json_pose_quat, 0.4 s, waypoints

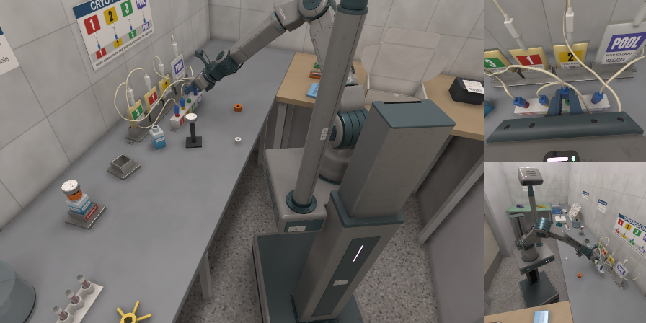R 490 490 102, 30 71 -64, 92 -39 0, 13. Base. Camera -594 397 711, 72 -9 -69, -10 -99 3
{"arm": {"position": [0.490, 0.490, 0.102], "rotation": [0.233, -0.755, -0.501, -0.352], "gripper": 0.013}, "base": [0.000, 0.000, 0.000]}

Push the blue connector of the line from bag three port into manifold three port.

{"arm": {"position": [0.493, 0.487, 0.095], "rotation": [0.234, -0.755, -0.501, -0.352], "gripper": 0.000}}
